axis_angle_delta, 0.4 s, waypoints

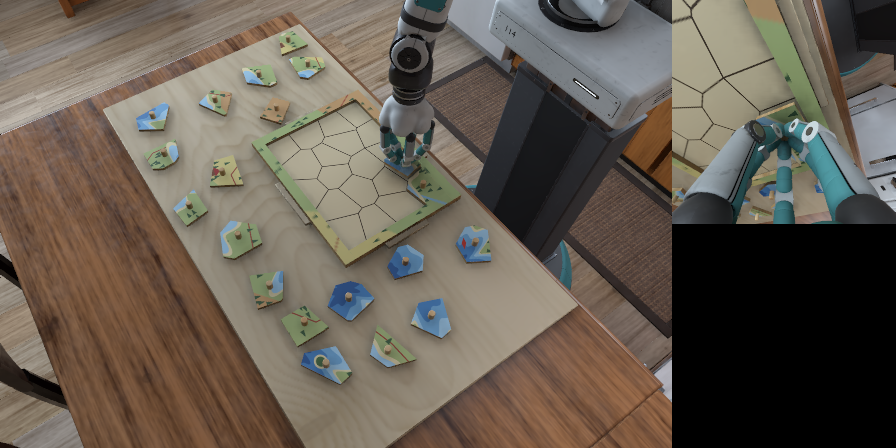R 400 -47 57, 6 12 -99, -14 98 12, 8, tips 0 -10 147, 11 -3 147, 7 11 147, -7 11 147, -11 -3 147. Base. Camera 895 463 907, -29 -45 -85, -83 56 -1

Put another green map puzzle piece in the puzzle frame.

position: 0.0 0.0 -0.5; rotation: 0.14 -0.99 0.02 0.4; gripper: 0.0; thumb: 0.0 0.9 -0.5; index: -1.1 0.3 -0.7; middle: -0.4 -0.6 -0.4; ring: 0.8 -1.2 -0.8; little: 1.0 0.3 -0.6
base: 0.0 0.0 0.0
